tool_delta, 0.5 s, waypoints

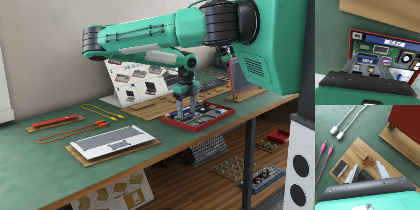R 368 525 1893, 36 93 3, 5 1 -100, 54. L 98 539 1413, 0 100 -1, 69 0 72, 66. Base. Camera 582, -1 34 94, 100 3 0

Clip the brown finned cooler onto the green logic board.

R508500508502466493500 L499500518500501500494 B500500500
